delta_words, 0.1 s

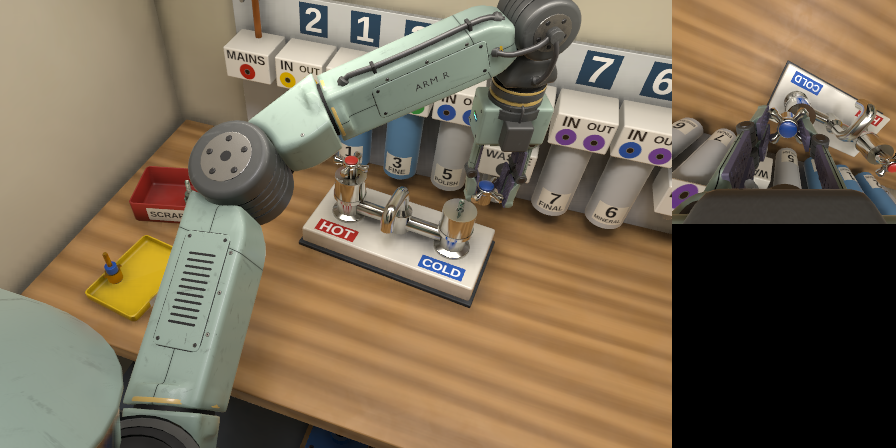R 219 510 563, 0 100 0, -100 0 -1, 37. Camera 689, 1 72 69, 100 -1 0

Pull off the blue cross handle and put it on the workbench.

R right 34 down 21 near 20 cw 16 close 37
